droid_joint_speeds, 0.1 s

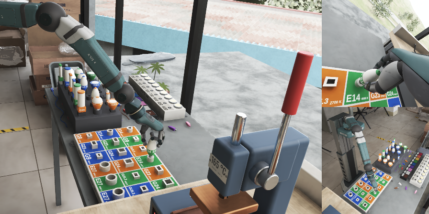R joints 31 78 61 2 2, 683 -357 114, 3 0 -100, 84 -54 2, 23, tips 16 20 124, 16 71 125, 6 45 69. Torso joints 937. Base. Camera 187 -1330 787, 42 80 -42, 90 -43 10

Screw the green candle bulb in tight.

[0.00, 0.00, 0.00, 0.00, 0.00, 0.84, -0.056, 0.038, -0.001, 0.058, -0.036, -0.002, 0.000, 0.000, 0.000, 0.000, 0.000, 0.000, 0.00]
